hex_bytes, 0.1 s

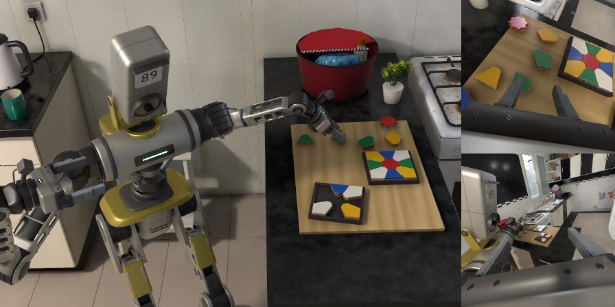R -366 816 1014, 86 9 51, 51 -3 -86, 110. L 294 1228 1690, 69 71 12, 17 0 -99, 57. Base. Camera 2131, -4 61 79, 100 7 0

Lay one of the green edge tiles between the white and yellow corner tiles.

8008008008008008000007E27A583480F7F67DD7B1800800800
